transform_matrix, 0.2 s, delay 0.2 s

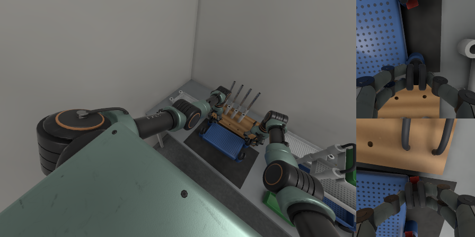R 638 -126 74, 0 0 -100, 13 -99 0, 23, tips 0 -20 145, 12 19 146, -12 21 146. L 644 145 74, 0 0 -100, 20 98 0, 23, tips 0 21 145, 12 -19 147, -12 -19 146. Base. Head 37 55. Camera 111 44 768, 45 35 -82, 61 -79 0
right matrix: 0.992 0.129 0.002 0.638 0.129 -0.992 -0.001 -0.126 0.001 0.001 -1.000 0.074; gripper: 0.023; thumb: 0.000 -0.020 0.145; index: 0.012 0.019 0.146; middle: -0.012 0.021 0.146
left matrix: -0.980 0.197 -0.004 0.644 0.197 0.980 0.000 0.145 0.003 -0.001 -1.000 0.074; gripper: 0.023; thumb: 0.000 0.021 0.145; index: 0.012 -0.019 0.147; middle: -0.012 -0.019 0.146
base: 0.000 0.000 0.000
head: 0.653 0.960

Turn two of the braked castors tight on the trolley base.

right matrix: 0.694 -0.720 -0.004 0.636 -0.720 -0.694 -0.001 -0.133 -0.003 0.003 -1.000 0.074; gripper: 0.008; thumb: 0.000 -0.009 0.141; index: 0.012 0.012 0.144; middle: -0.012 0.012 0.143
left matrix: -0.427 0.904 0.001 0.641 0.904 0.427 0.004 0.138 0.003 0.002 -1.000 0.073; gripper: 0.008; thumb: 0.000 0.010 0.141; index: 0.012 -0.010 0.144; middle: -0.012 -0.012 0.144
